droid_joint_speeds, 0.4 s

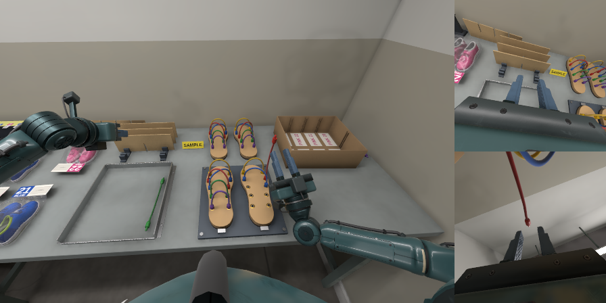R joints 30 52 -75 110 89 67 -51, 482 -185 196, 85 18 49, -21 98 -1, 30. L joints 49 60 -46 109 43 -59 -137, 591 306 216, 80 -7 -60, -5 -100 5, 31. Torso joints 445. Base. Camera 113 -6 540, 75 -5 -66, -7 -100 0

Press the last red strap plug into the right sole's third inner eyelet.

[0.00, 0.00, 0.01, 0.01, 0.00, 0.00, 0.00, 0.72, 0.00, 0.00, 0.00, 0.00, 0.00, 0.00, 0.00, 0.72, 0.000, 0.000, 0.000, 0.000]
